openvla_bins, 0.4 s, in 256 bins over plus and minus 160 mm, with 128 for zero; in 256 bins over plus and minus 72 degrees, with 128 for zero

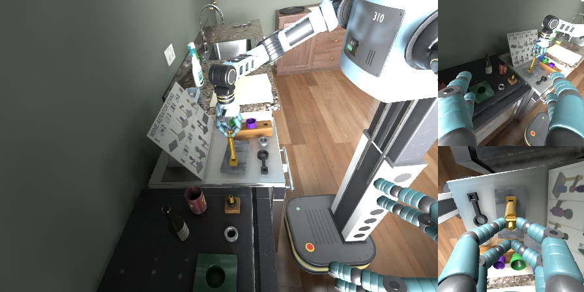R 44 -60 775, 15 72 68, -96 -5 26, 8, tips 19 -12 131, 19 12 131, -19 5 128, -19 -5 128. L 187 110 253, -57 -13 81, 67 -64 37, 112, tips 19 66 131, 19 -66 131, -19 -66 131, -19 66 131. Base. Camera 677, -15 -72 -67

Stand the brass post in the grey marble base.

129 131 130 127 127 129 0 128 128 128 128 128 128 128 128 128 128 128 128 128 128 128 128 128 128 255 128 128 128 128 128 128 128 128 128 128 128 128 128 128 128
